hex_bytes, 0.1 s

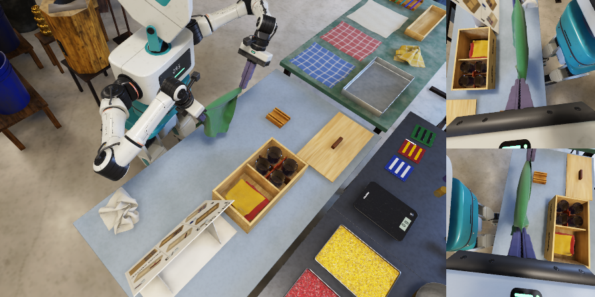R -53 905 727, 29 91 31, 72 0 -69, 2. L 118 905 905, -27 91 -33, -78 0 62, 2. Base. Camera 1211, 3 84 54, 100 -4 0

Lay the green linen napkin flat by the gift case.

7FA7F6800800800800FFF7F48068087F4804816FDF800800800
